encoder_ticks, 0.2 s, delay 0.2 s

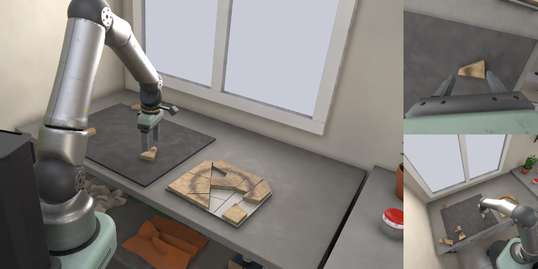R joints -2 26 -11 113 7 42 83, 502 -53 60, 0 0 -100, -99 10 0, 74. Torso joints 531. Base. Camera -553 -440 685, 87 17 -46, 22 -97 6
2023,2344,1928,3331,2125,2526,2998,74,531,0,0,2048

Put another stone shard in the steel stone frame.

2025,2364,1932,3337,2131,2499,2994,86,531,0,0,2048
